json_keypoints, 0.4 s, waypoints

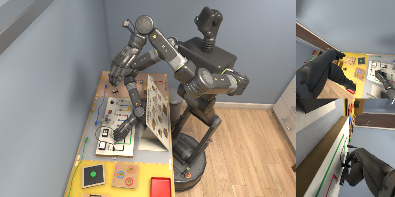R 525 -169 37, 58 -57 -58, 74 67 7, 0, tips 15 36 105, 19 56 107, 7 45 63, -10 43 56, -22 41 51. L 501 -60 577, 0 0 -100, -100 0 0, 96, tips 15 12 123, 21 -106 124, 4 -106 125, -13 -107 122, -28 -104 102. Base. Camera 881 507 1118, -48 -52 -70, -75 66 4
{"right": {"points": [455.6, -100.7, 106.7, 517.4, -175.9, 35.9, 532.2, -162.5, 37.3], "thumb": [14.7, 35.7, 104.9], "index": [18.8, 55.9, 107.3], "middle": [6.5, 44.5, 62.8], "ring": [-9.8, 42.7, 56.0], "little": [-22.2, 41.5, 51.1]}, "left": {"points": [500.9, -60.1, 696.8, 442.8, -59.8, 576.9, 558.8, -59.6, 576.8], "thumb": [15.1, 12.0, 123.1], "index": [21.1, -105.7, 124.2], "middle": [4.0, -106.2, 125.3], "ring": [-12.5, -106.9, 121.5], "little": [-28.1, -104.4, 102.2]}, "base": [0.0, 0.0, 0.000]}

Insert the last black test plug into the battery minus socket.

{"right": {"points": [454.0, -101.8, 96.2, 516.2, -176.5, 25.1, 531.0, -163.0, 26.6], "thumb": [20.6, 57.3, 91.4], "index": [23.4, 34.8, 91.6], "middle": [6.5, 44.5, 62.6], "ring": [-9.8, 42.8, 55.6], "little": [-22.1, 41.5, 50.6]}, "left": {"points": [500.0, -60.3, 697.1, 442.0, -60.0, 577.2, 558.0, -59.9, 577.1]}, "base": [0.1, 0.1, 0.000]}
